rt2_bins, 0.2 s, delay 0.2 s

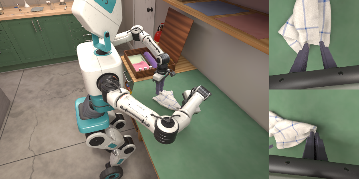R 463 -277 43, 2 40 -91, -12 -91 -40, 2. L 406 -77 55, 0 0 -100, -86 -51 0, 32. Base. Camera -36 -818 812, 25 71 -66, 94 -34 -1

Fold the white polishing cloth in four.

0 128 128 128 128 128 128 254 131 126 128 128 128 145 191 128 128 128
